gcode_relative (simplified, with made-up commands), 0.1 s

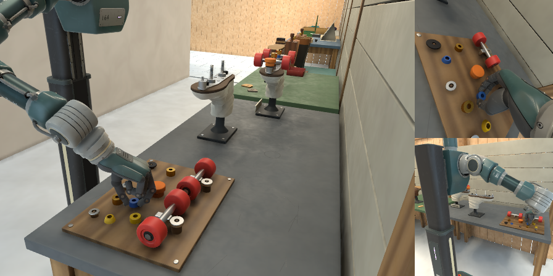R 459 -419 780, 1 0 -100, 82 57 1, 15, tips 15 32 124, 24 61 125, 6 61 125, -10 40 61, -21 39 55. Base. Camera 814 -921 1199, -32 86 -40, 93 36 5

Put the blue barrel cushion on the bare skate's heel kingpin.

G91 G1 X-0.4 Y0.5 Z7.2 A0.0 B0.0 C0.0 S0.1
M100 (thumb) 0.0 -2.7 1.1
M100 (index) 0.1 1.5 0.6
M100 (middle) 0.2 1.4 0.7
M100 (ring) 0.1 0.4 -1.5
M100 (little) -0.2 1.1 -1.2
